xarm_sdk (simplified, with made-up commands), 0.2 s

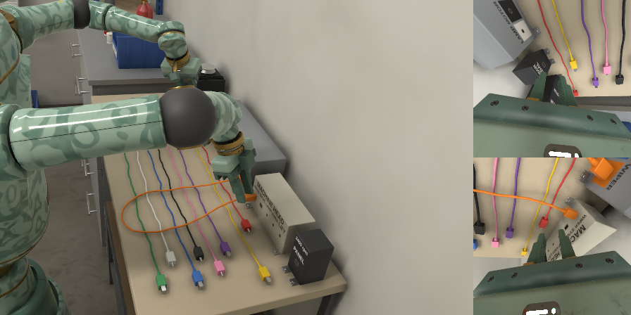R 582 -127 87, 32 -21 -92, 77 63 12, 26. L 578 360 118, 36 19 -92, -77 61 -17, 25. Base. Camera 211 -843 705, 36 76 -54, 93 -35 12
right.set_servo_cartesian([582.1, -127.3, 86.6, 172.4, 21.6, 126.5])
right.set_gripper_position(200)
left.set_servo_cartesian([577.8, 359.6, 118.0, -169.3, 21.3, -124.6])
left.set_gripper_position(192)
base.move(0.0, 0.0, 0.0)

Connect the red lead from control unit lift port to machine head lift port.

right.set_servo_cartesian([582.6, -135.0, 82.0, 170.8, 20.9, 116.6])
left.set_servo_cartesian([580.4, 408.8, 112.8, -167.3, 21.0, -114.7])
